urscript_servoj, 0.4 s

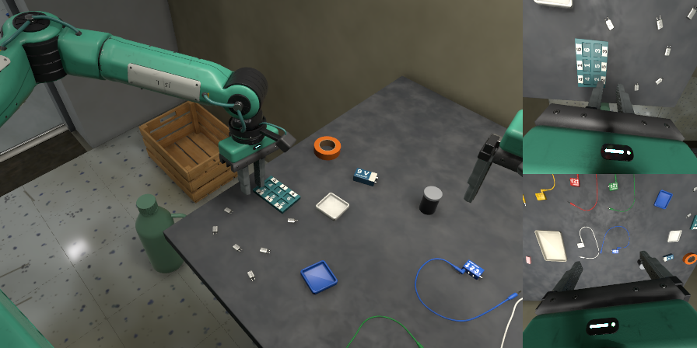R joints 123 55 -110 93 -71 97 -144, 591 -363 1074, 0 0 -100, 0 100 0, 110. L joints 92 27 -101 92 -81 78 -39, 589 72 836, -11 -9 -99, -97 21 9, 25. Torso joints 544. Camera 165 -330 1497, 51 45 -73, 62 -78 -5
servoj([2.1528, 0.9516, -1.9157, 1.6266, -1.2361, 1.6900, -2.5049]) # right
rq_move(0) # right
servoj([1.6005, 0.4693, -1.7625, 1.6093, -1.4154, 1.3547, -0.6743]) # left
rq_move(197) # left
set_torso([0.544])

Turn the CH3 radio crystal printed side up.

servoj([2.1557, 0.9490, -1.9131, 1.6222, -1.2336, 1.6952, -2.5056]) # right
servoj([1.6445, 0.3823, -1.8084, 1.6047, -1.4244, 1.3180, -0.1835]) # left
rq_move(209) # left
set_torso([0.539])
